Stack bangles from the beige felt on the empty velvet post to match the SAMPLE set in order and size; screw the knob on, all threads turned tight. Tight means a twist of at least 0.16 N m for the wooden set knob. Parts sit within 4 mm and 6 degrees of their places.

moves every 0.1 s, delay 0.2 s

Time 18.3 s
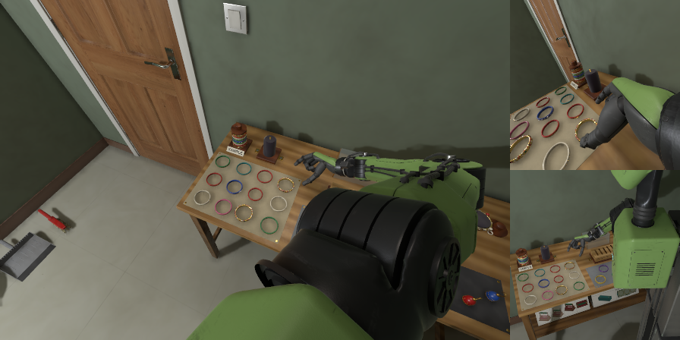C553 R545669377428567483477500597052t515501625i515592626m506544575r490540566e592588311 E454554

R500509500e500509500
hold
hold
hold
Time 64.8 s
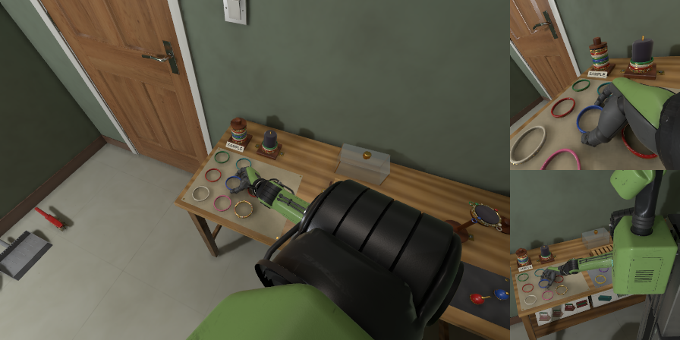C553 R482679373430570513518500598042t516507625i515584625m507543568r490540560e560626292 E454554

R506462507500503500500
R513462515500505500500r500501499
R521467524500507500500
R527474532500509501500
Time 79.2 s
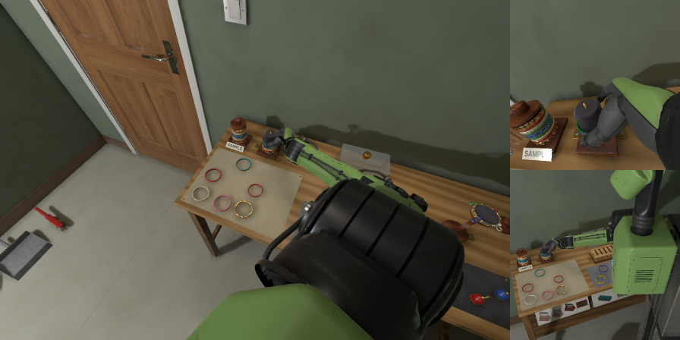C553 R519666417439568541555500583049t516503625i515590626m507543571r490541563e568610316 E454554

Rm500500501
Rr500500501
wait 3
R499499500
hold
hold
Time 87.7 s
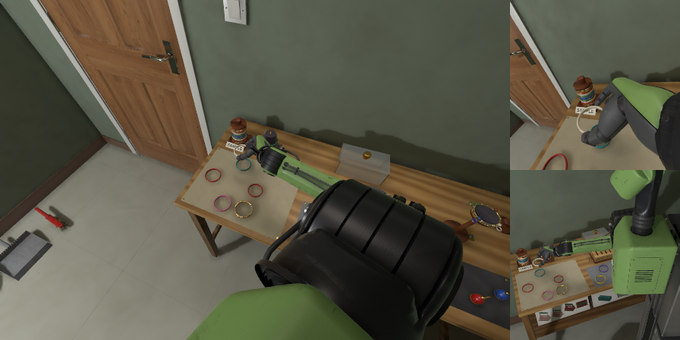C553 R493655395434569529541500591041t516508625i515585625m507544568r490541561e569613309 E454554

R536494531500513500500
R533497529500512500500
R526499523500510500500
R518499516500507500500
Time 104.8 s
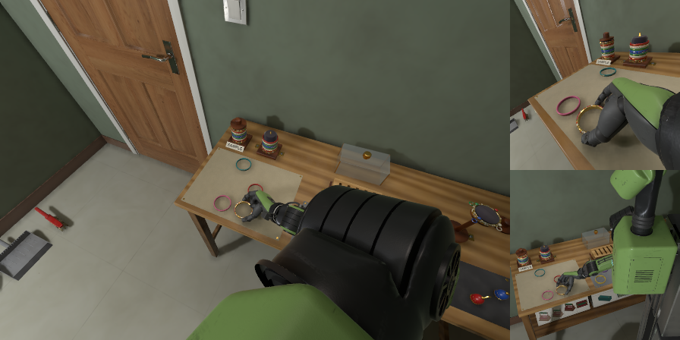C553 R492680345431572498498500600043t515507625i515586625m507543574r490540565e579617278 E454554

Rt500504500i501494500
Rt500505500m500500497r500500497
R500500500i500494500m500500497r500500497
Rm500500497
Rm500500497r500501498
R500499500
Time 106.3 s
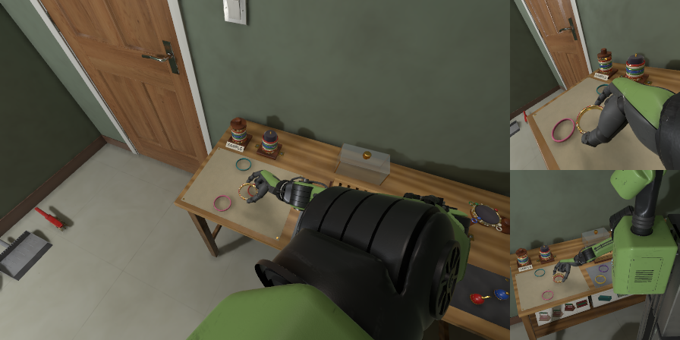C553 R497664358430572497496500600042t515507625i515585625m507543567r490541560e589602298 E454554

R517485547501510500500
R515485545500513501500
R514486541500516501500
R512488533501518500500
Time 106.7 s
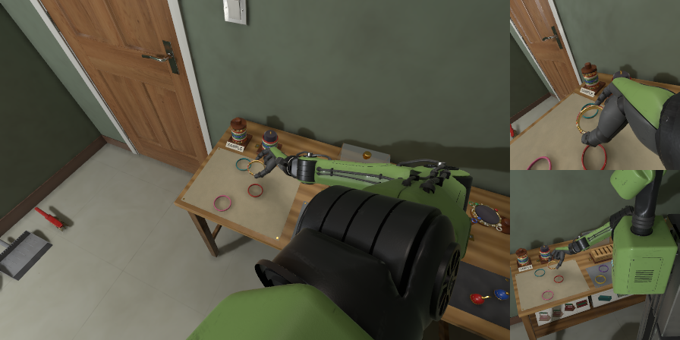C553 R506657381430572506508500600042t515507625i515585625m507543567r490541560e588590314 E454554

R509491526501519500500
R507493521501519500500
R506495520501518500500
R506496521501518500500
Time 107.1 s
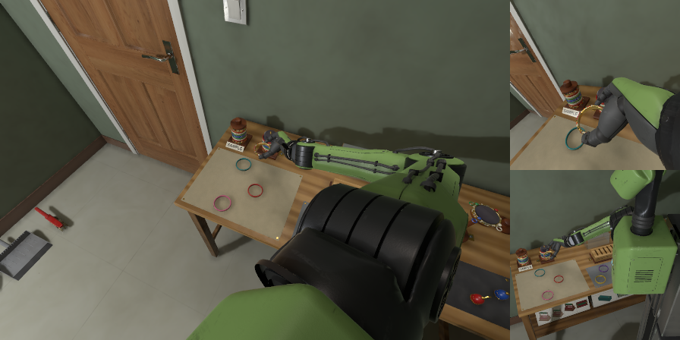C553 R510653394433571521531500595042t515507625i515585625m507543567r490541560e586590316 E454554

R507496523500518500500
R509497528500517500500
R510499531500516500500
R509500528500512500500
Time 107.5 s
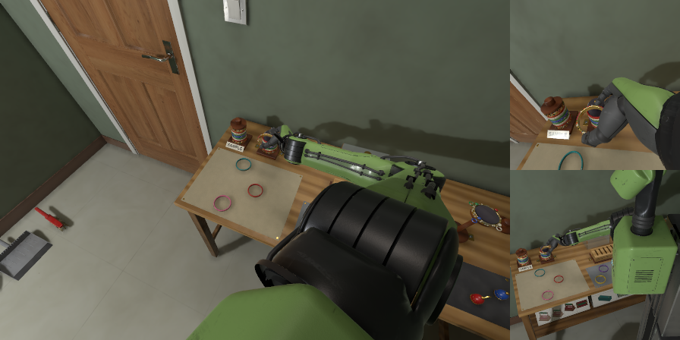C553 R514651404441571539555500583042t515507625i515585625m507543567r490541560e581598316 E454554

R507499521500508500500
R504499512
hold
hold
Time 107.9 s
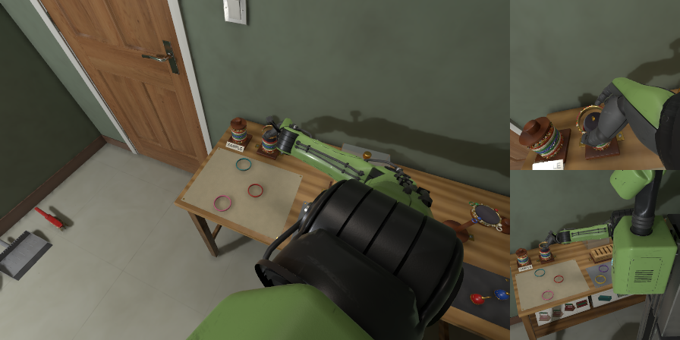C554 R518651416449571549570500572042t515507625i515585625m507543567r490541560e571605318 E454554

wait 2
R500499500t501506500m500501499r500500499
hold
R501499500
hold
R500499500
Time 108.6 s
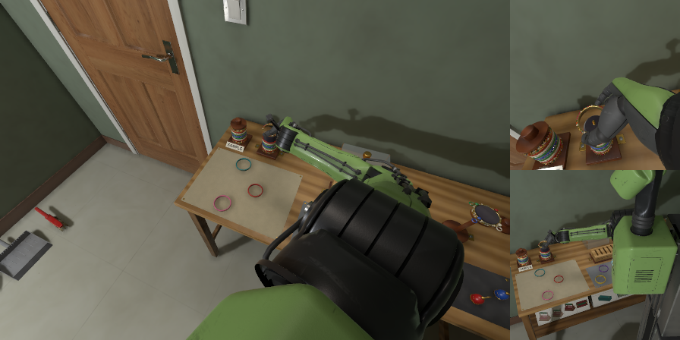C553 R518651417449571549570500572042t515507625i515585625m507544566r490541559e571605319 E454554

hold
hold
R500504500500499500500
R500508501500497500500
R500513501500496500500
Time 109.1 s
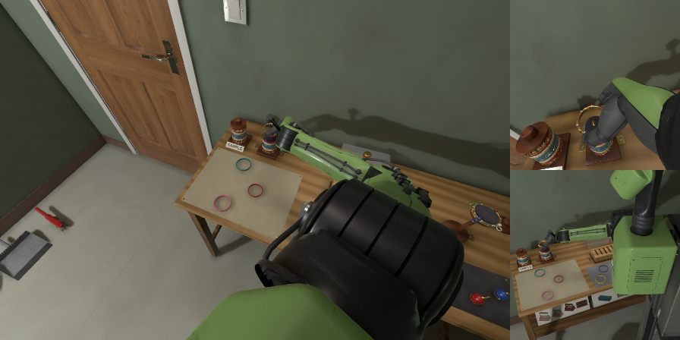C553 R518651417449571549570500572042t515507625i515585625m507544566r490541559e571604319 E454554

R500515500500495500500
R501514500500495500500
R501511500500496500500
R500506500
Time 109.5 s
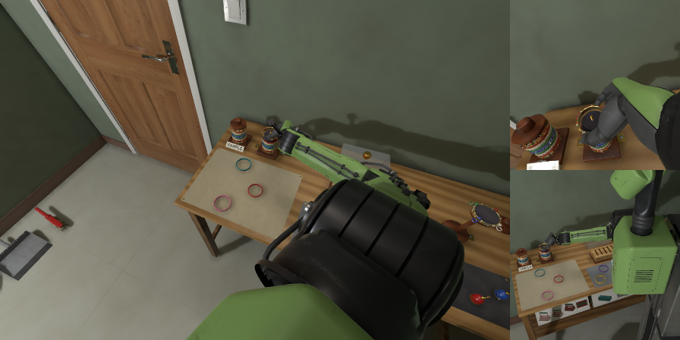C553 R518657417446571546565500576042t515507625i515585625m507544566r490541559e570606318 E454554

hold
hold
hold
Rt500503500i500497500
R500500500t501500500i500499500
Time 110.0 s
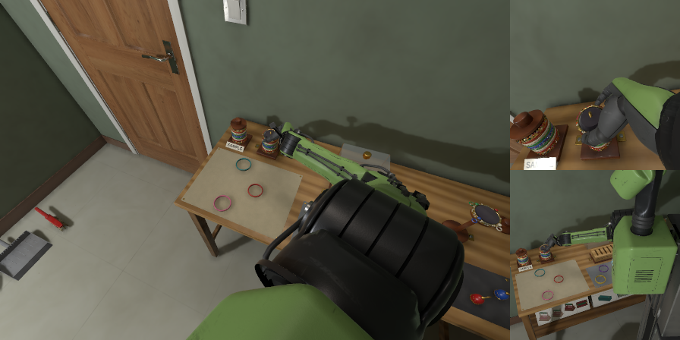C553 R518659417445571545563500578042t515507625i515585625m507544566r490541559e570607317 E454554

Rt500498500i500502500
Rt500497500i500503500
Rt500496500i500504500
Rt500497500i500504500m500500501r500500501
Rt500499500i500503500m500499504r500499504
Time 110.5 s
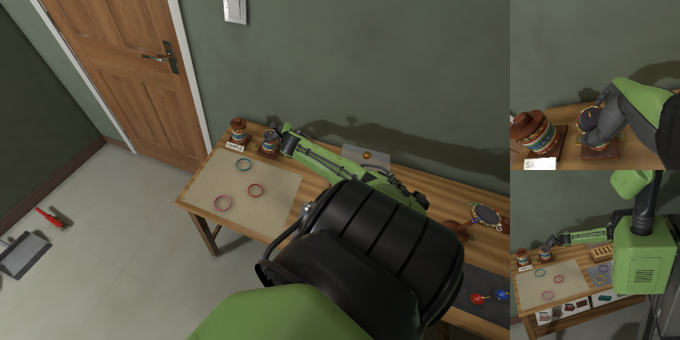C553 R518659417445571545563500578045t515505625i515587625m507544566r490541559e569607317 E454554

Rm500499505r500499505
Rm500500505r500499505
Rm500500504
Rr500500502
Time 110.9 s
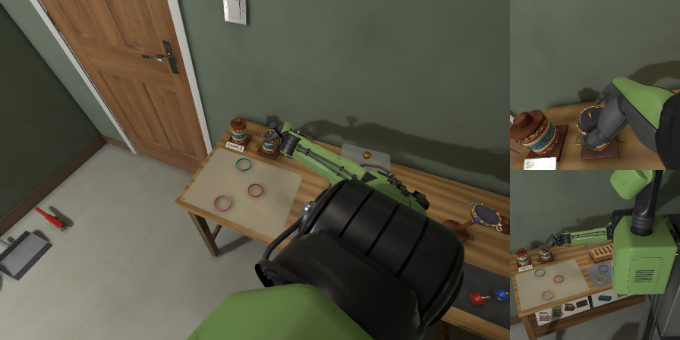C553 R518659417445571545563500578049t515503625i515591625m507543570r490540563e569607317 E454554

hold
Rt500499500m500500501r500500501
R501496498500501500500t500498500i500502500
R504489496500503500500
R507480493500506500500
R510472490500509500500
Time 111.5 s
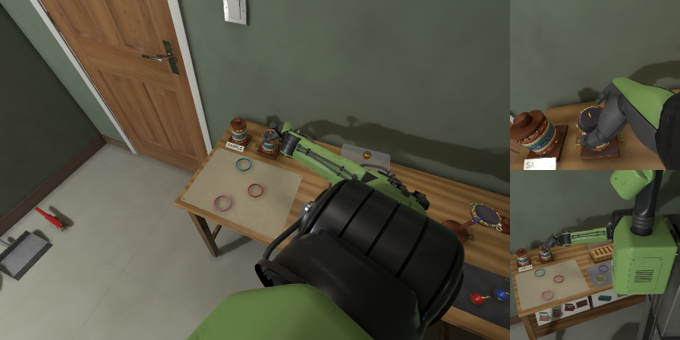C553 R519658417446571545564500577051t515502625i515592625m507544574r490540566e571606317 E454554

R511468488500513500500
R510468489501516501500
R508471491501516501500
R506475492501515501500
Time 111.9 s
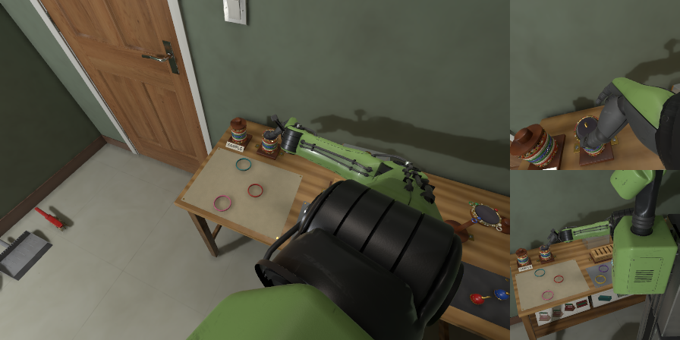C553 R523646413453570554575500566052t515501625i515592625m507544574r490540566e578597320 E454554

R505480494501513501500
R503486496501510501500
R502492498500506500500
R501497499500502500500
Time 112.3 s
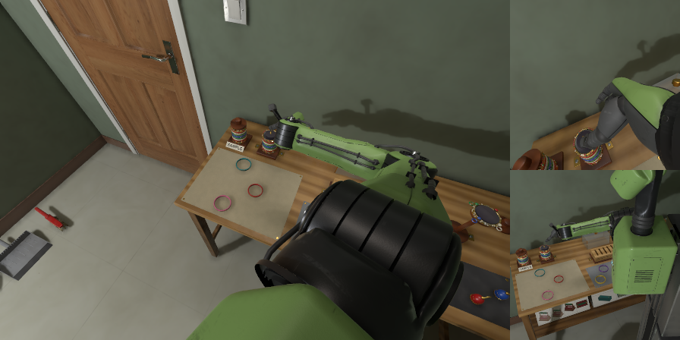C553 R526636410464568564587500549052t515501625i515592625m507544574r490540566e578595322 E454554

hold
hold
hold
B497500502
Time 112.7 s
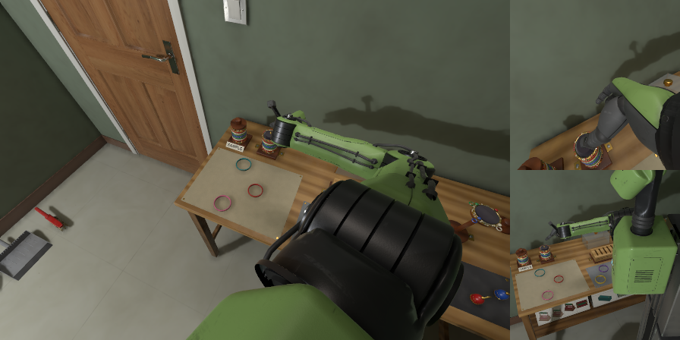C553 R527635410466568565589500546052t515501625i515592625m507544574r490540566e578595322 E454554

B490500507
B479500515
B467499522
B457499528
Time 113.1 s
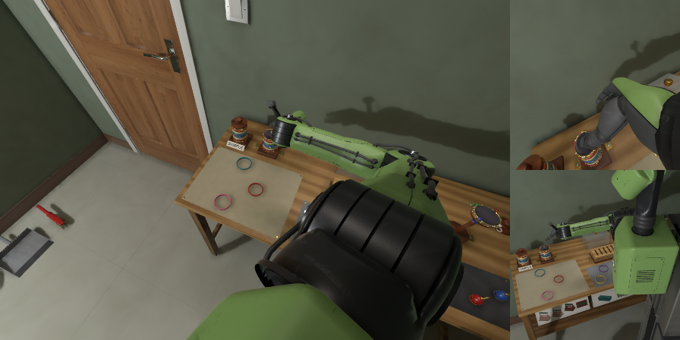C554 R527635409466568565589500546052t515501625i515592625m507544574r490540566e578595321 E454554

R501498498 B449499533
B442498538
R499499500 B436497543
B434497544
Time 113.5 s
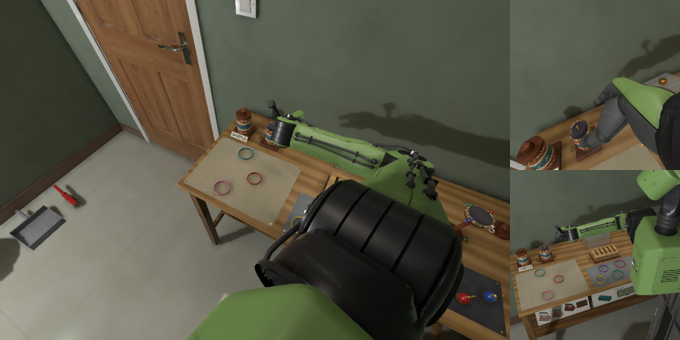C553 R527635410466568565589500546052t515501625i515592625m507544574r490540566e577595323 E454554

B433497543
B434497543
B437498541
B442498537
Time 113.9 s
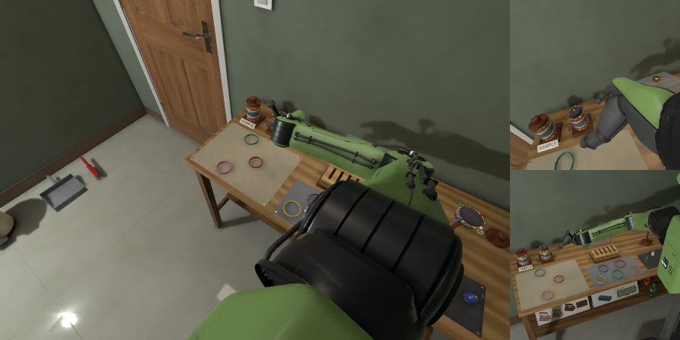C553 R527634410466568565589500546052t515501625i515592625m507544574r490540566e577595323 E454554

B449498533
B458499528
R499501501 B468499520
B479499514
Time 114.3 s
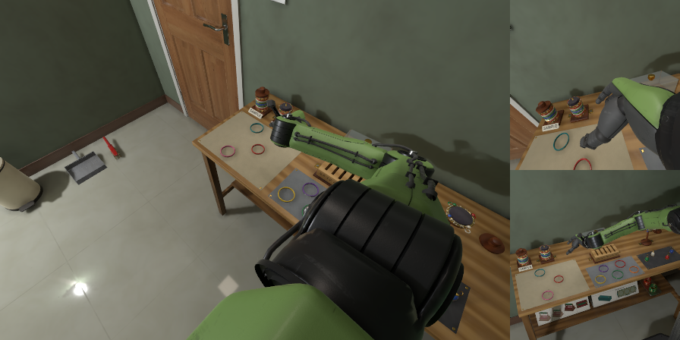C553 R526634410466568565589500546052t515501625i515592625m507544574r490540566e577595322 E454554

R500501501 B490500507
B498500498
B502500490
B503500480
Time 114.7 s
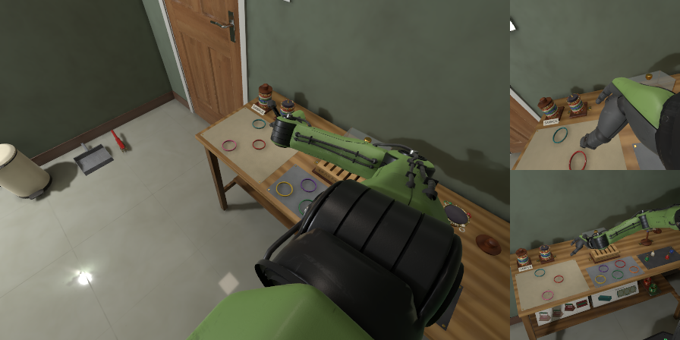C553 R527634410466568565589500546052t515501625i515592625m507544574r490540566e577595322 E454554

B504500471
R502500499 B505500462
B505499454
B506499447
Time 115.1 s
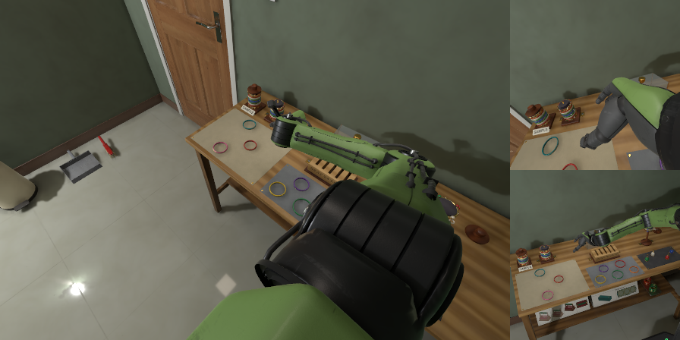C553 R527634410466568565589500546052t515501625i515592625m507544574r490540566e577595323 E454554

R501500500 B507499440
B508499434
R501500499500501500500 B508499429
B508499425
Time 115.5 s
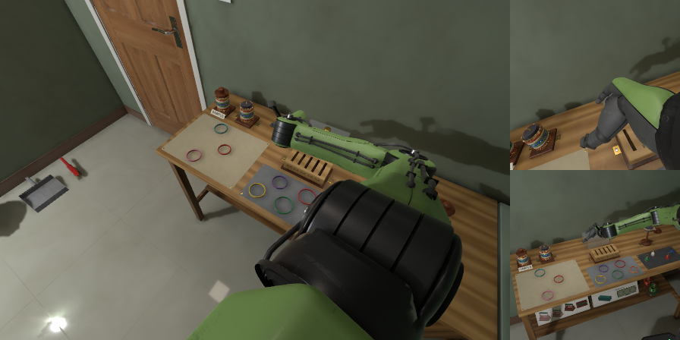C553 R527635410466568565589500546052t515501625i515592625m507544574r490540566e578595322 E454554

R500499500500500500500 B509499421
R500499500 B509499419
B509499418
B509499418
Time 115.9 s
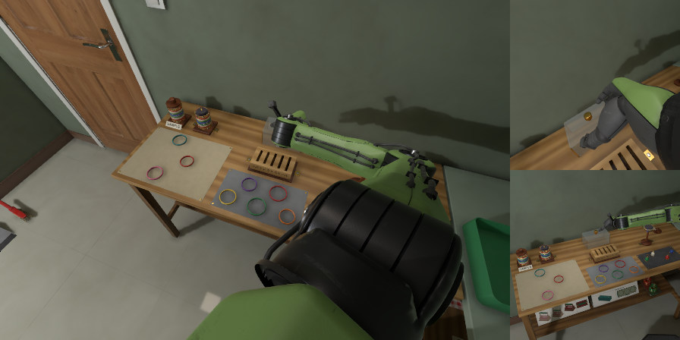C553 R527635410467568565589500545052t515501625i515592625m507544574r490540566e576595324 E454554

B509499418
B509499420
B508499424
B508499428
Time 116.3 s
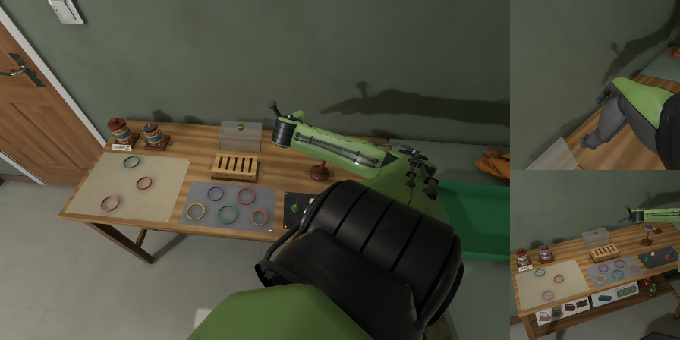C553 R527635410467568565589500545052t515501625i515592625m507544574r490540566e578595322 E454554

B507499433
B507499439
B506499446
B505499453
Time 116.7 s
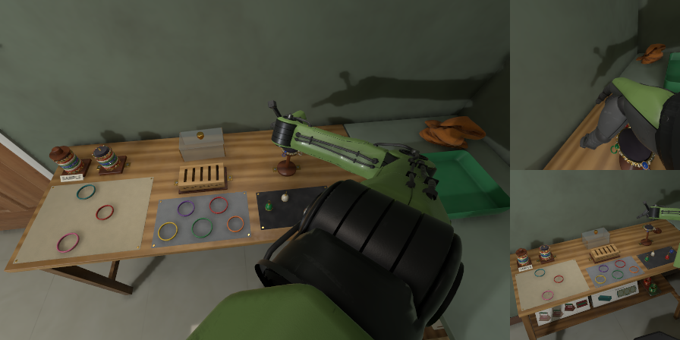C553 R527635410467568565589500546052t515501625i515592625m507544574r490540566e578595322 E454554

R499500500 B504499461
B503499469
R499499500 B502499478
R499499500 B501499487
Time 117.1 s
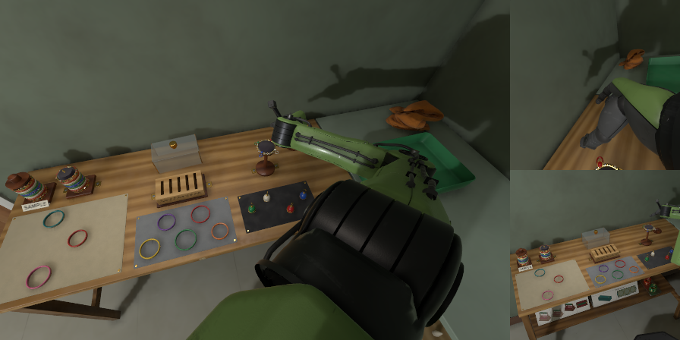C553 R527635410467568565589500546052t515501625i515592625m507544574r490540566e577595322 E454554

R498499500
hold
hold
hold
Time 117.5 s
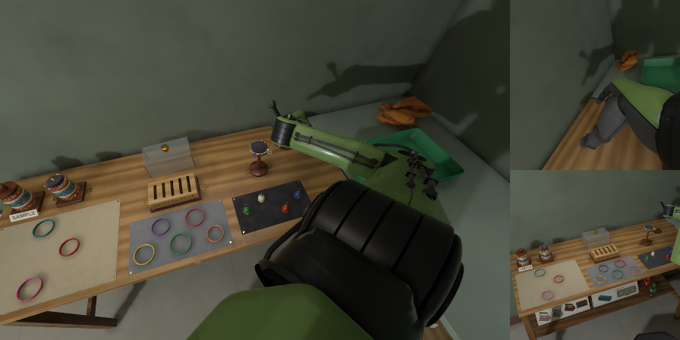C553 R527635410467568565589500546052t515501625i515592625m507544574r490540566e578595322 E454554

R501505503500498500500 B500500500
R501510507500495500500
R503518512499492500500
R505524515499490500500
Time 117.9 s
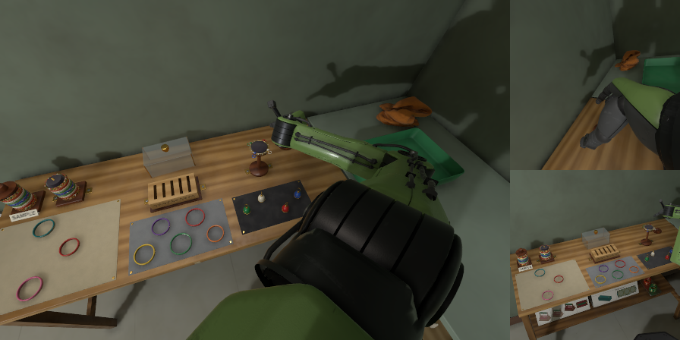C553 R527637411464568564587500548052t515501625i515592625m507544574r490540566e578595322 E454554

R508527515499488501500
R510528514500487501500
R512528511500487501500
R513527508500487501500
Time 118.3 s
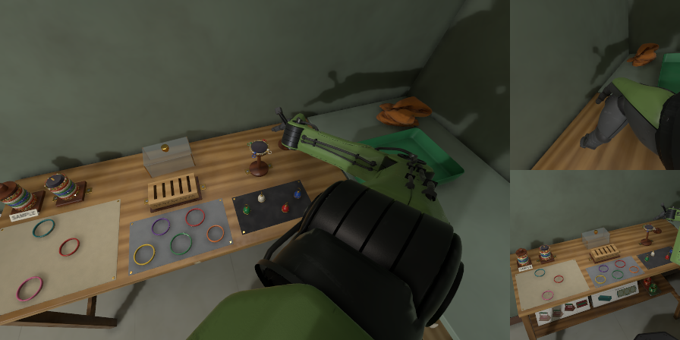C553 R529646417455569558580501561052t515501625i515592625m507544574r490540566e578596320 E454554

R515525505500487500500
R516524502501487500500
R518523499501487501500
R519521496501488501500
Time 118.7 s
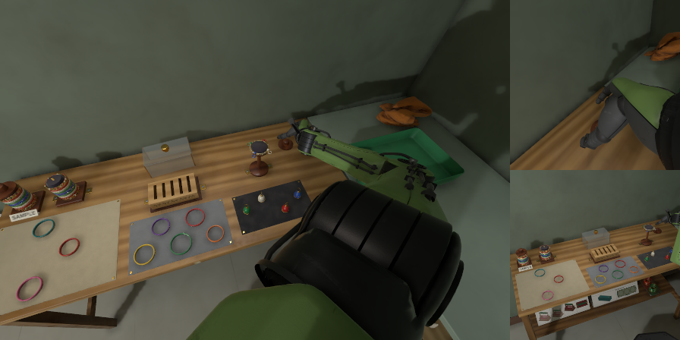C553 R534657419445568548566501575052t515501625i515592625m507544574r490540566e578598318 E454554

R519519494501489501500
R518516492502490501500
R514511492501492501500
R510507494501494500500
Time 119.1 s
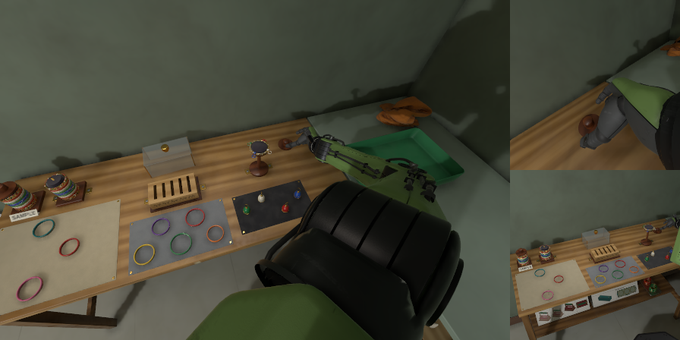C553 R542667417436566539552501585052t515501625i515592625m507544574r490540566e579599317 E454554

hold
R501501499
hold
hold
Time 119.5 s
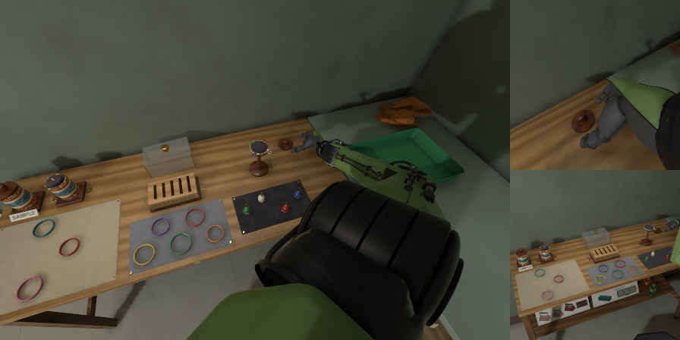C553 R546669415433566535546500589052t515501625i515592625m507544574r490540566e579600316 E454554

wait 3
R497501502500503500500t500507500i500492500
R494503506499506499500t500511500i500488500
R490505510499510498500i500489500
R486507515499513497500t500510500i501489500
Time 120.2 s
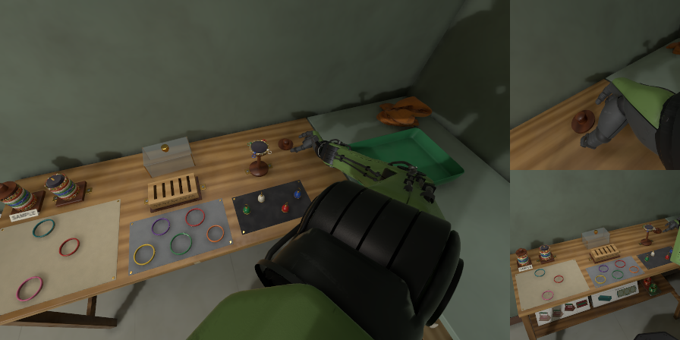C553 R545670416434566536548500587046t515504625i515588625m507544574r490540566e578601316 E454554

R483510517498513497500t500509500i501495500
R483513517498510497500t500502500i500495500
R487514513498506498500t500502500
R492512508499502499500i500498500
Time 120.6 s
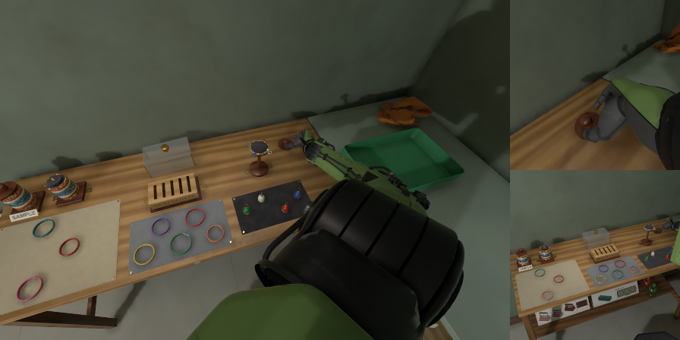C553 R540673422444569545563500578028t515517625i516577625m507544574r490540566e570607317 E454554

R497506503t500505499i500494499m500500498r500500498
Rt500502500i500498500m499500500r500500501
Ri500501500r500500501
Rm500500501r500500501
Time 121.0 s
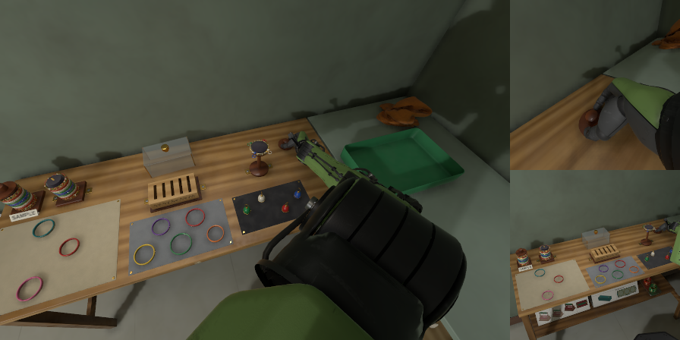C553 R537678425446571546565500576024t515519624i515572625m507544573r490540565e560611320 E454554

Rt500504500i500496500
Rt500513500i500488500
Rt500513500
Ri500492500
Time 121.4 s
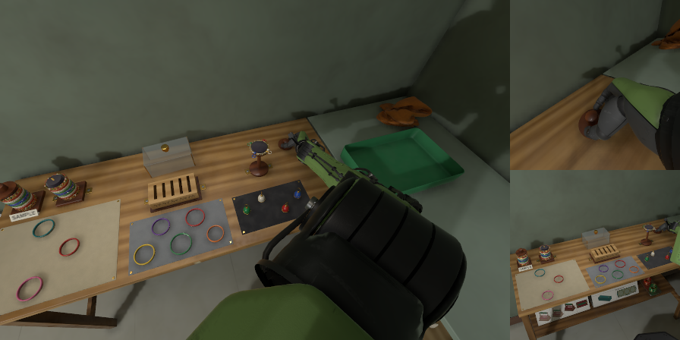C553 R537678425446571546565500576022t515520625i515572625m506543574r490540566e560611320 E454554

Rt500505498i500494498
Rt501512496i502487496m500500497r500500497
Rt502519493i504480493
R499500500i503482494m500500497r500500497
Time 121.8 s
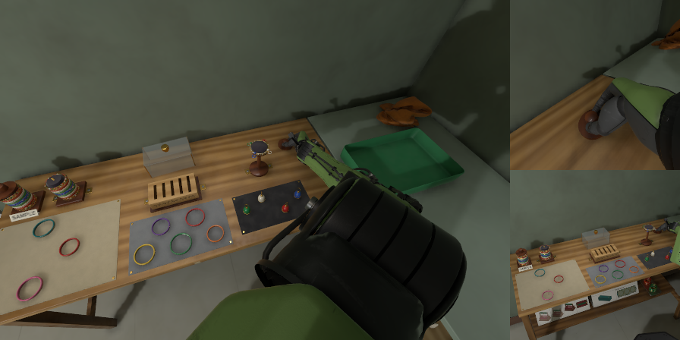C553 R537678425446571546565500576012t515527625i515565626m506544574r490540566e560611320 E454554

Rt502521494i503480493m500500497r500500497
Rm500500497
Rm500500497r500500497
hold
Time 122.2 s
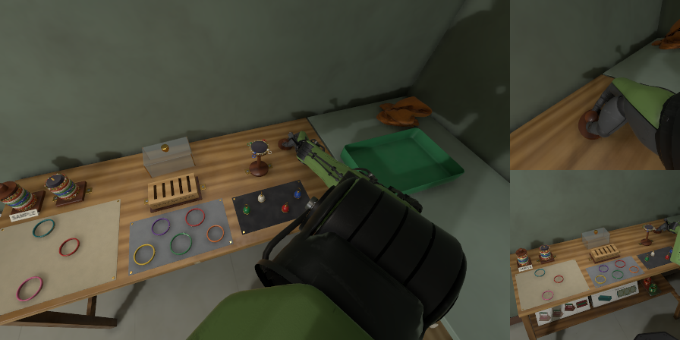C553 R537678425446571546565500576011t515528624i516565625m507544569r490540561e560611320 E454554

Rm500500497r500501497
R500498500
R501493501500501500500
R501487502500503500500m500500497r500501498
R500478503499506500500
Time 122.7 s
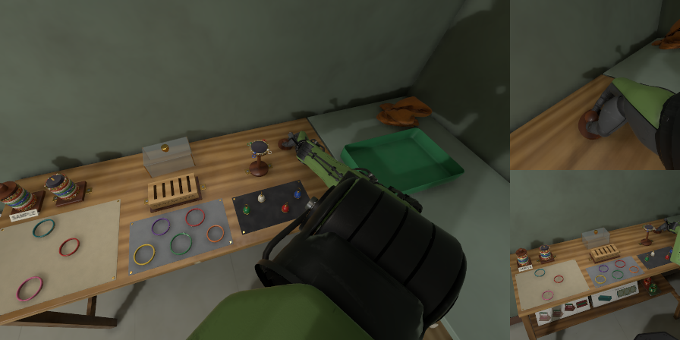C553 R537677425446571546565500576011t515528624i516565625m507544566r490541558e560611320 E454554

R498472502499509500500
R496468500499511500500m500501499r500501499
R494468497499512500500
R493468495499512500500
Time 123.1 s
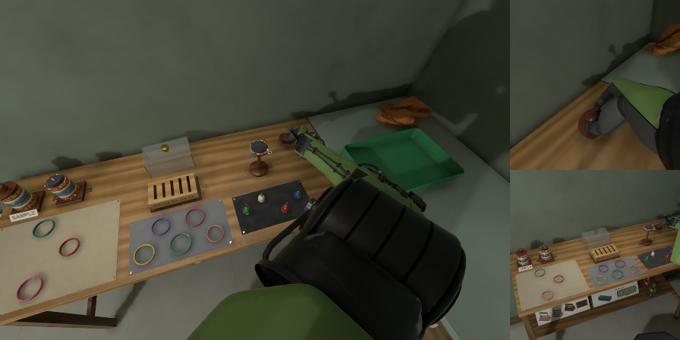C553 R537669426450571550571501570011t515529624i516565625m507544563r490542556e565608320 E454554

R493468493500512500500
R494469490500513500500
R494470487500514500500
R495471485500514501500
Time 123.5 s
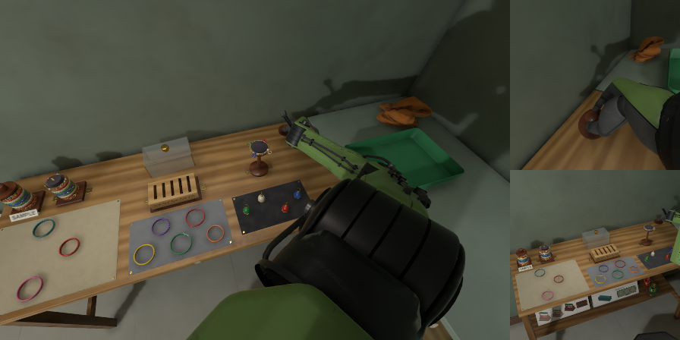C553 R535653424461572558584502554011t515529624i516565625m507545563r490543556e570603321 E454554

R496470483501513500500
R497471482501513500500
R498474482501512500500
R499480486501510500500
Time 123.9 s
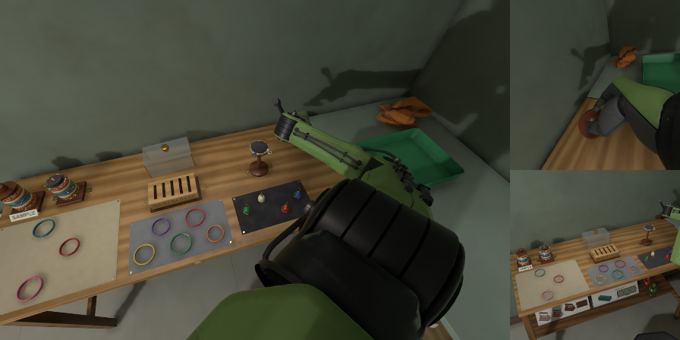C553 R533642419472571565592502538011t515529624i516565625m507545563r490543556e572601323 E454554

R500487490500507500500
R500494495
hold
R500500500500500500500
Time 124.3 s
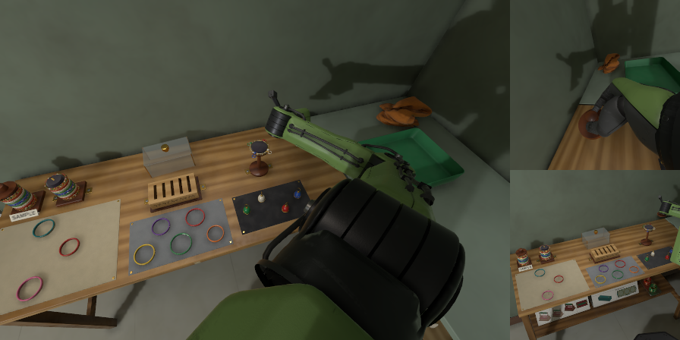C553 R533633412482570569597502524011t515529624i516565625m507545563r490543556e571599324 E454554

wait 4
R500501500
hold
hold
hold
